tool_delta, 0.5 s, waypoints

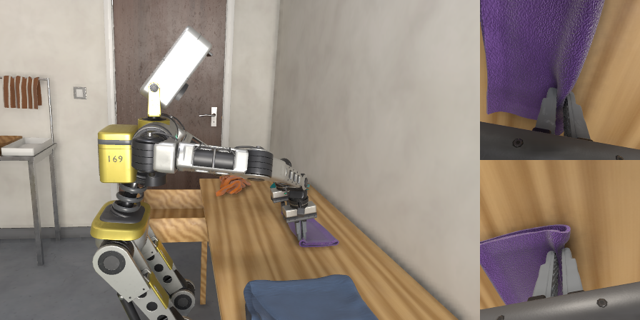R 250 570 1198, 17 99 3, -97 17 -16, 7. L 223 568 1385, 18 98 3, -97 18 -15, 11. Base. Camera 1363, 1 24 97, 100 -5 0

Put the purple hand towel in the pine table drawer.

R500492478500500500499 L499493478500500500494 B500500500
